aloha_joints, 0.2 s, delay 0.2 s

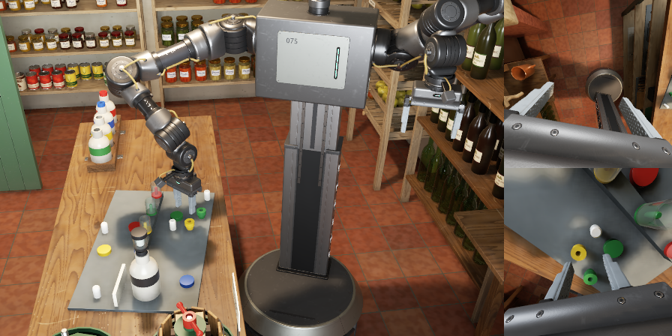R joints 77 51 -117 115 -59 -23 173, 380 -344 91, 0 0 -100, -40 -92 0, 50. L joints -30 137 47 119 -73 36 156, 431 344 503, 0 0 -100, 0 -100 0, 110. Torso joints 883. Base. Camera 1708 202 1187, -81 -20 -55, -24 97 1
[-0.528, 2.398, 0.817, 2.080, -1.270, 0.636, 2.719, 1.00, 1.340, 0.893, -2.040, 2.004, -1.023, -0.393, 3.016, 0.45, 0.883, 0.000, 0.000, 0.000]

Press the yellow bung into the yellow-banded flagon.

[-0.527, 2.397, 0.817, 2.079, -1.271, 0.637, 2.717, 1.00, 1.307, 0.834, -2.010, 1.941, -1.029, -0.382, 3.010, 0.45, 0.883, 0.000, 0.000, 0.000]
